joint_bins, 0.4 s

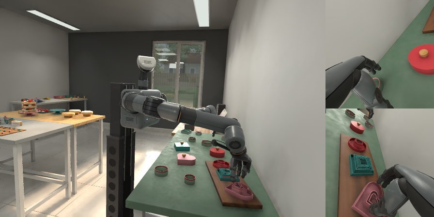R joints 78 56 -83 60 131 -58 -61, 691 -260 91, -1 -1 -100, 39 92 -1, 54, tips 17 11 123, 27 82 125, 6 81 125, -13 41 62. L joints 1 56 0 118 51 -69 15, 543 373 100, 2 0 -100, -99 17 -2, 93, tips 17 8 123, 29 -101 125, 6 -101 125, -13 -40 67. Torso joints 668. Base. Camera 690 -1134 481, -39 91 -13, 92 40 5

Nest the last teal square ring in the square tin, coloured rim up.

131 148 125 161 127 134 136 147 128 129 128 128 128 128 128 128 128 128 128 130 58 121 196 143 161 135 81 247 128 128 128 128 128 128 128 128 128 128 128 128 128 128 128 128
